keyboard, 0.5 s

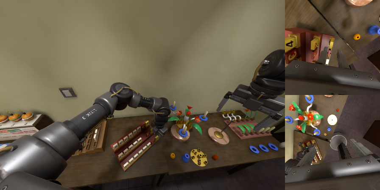R 372 302 239, 0 100 0, 65 0 -76, 110. L 109 657 361, 0 100 0, 64 0 -77, 31. Camera 769, 0 62 78, 100 0 0

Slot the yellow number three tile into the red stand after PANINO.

L> d7 r23 s36
